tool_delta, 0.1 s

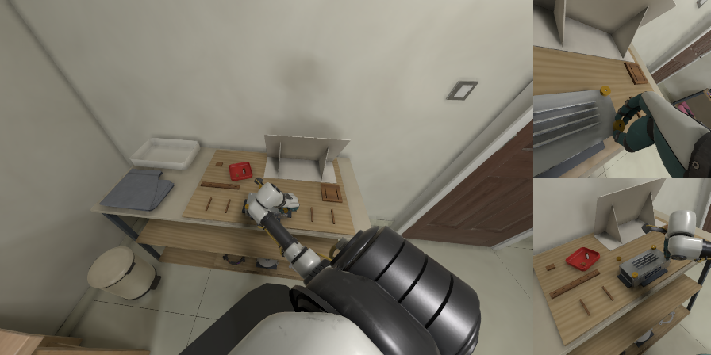R 86 680 462, 0 100 0, 82 0 57, 15, tips 15 31 124, 24 61 125, 6 61 125, -10 43 56, -22 42 50. Base. Head -39 45. Camera 760, 0 71 70, 100 0 0

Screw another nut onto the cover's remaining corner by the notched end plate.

R501500500499500527485t503521493i498489496m500490496r500499500l501500501 B500500500
